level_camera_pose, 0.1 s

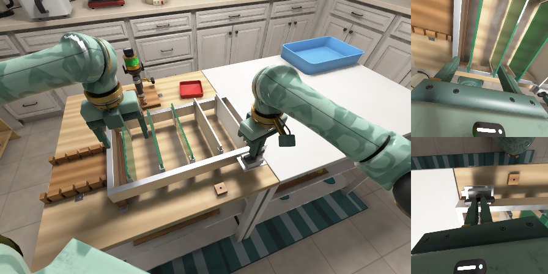R 135 418 325, 0 100 0, -86 0 -51, 8. L -209 360 323, -1 100 0, 94 1 35, 86. Base. Camera 542, -1 74 67, 100 1 0
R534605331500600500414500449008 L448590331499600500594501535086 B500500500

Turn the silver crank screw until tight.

R534605331500600500400500494000
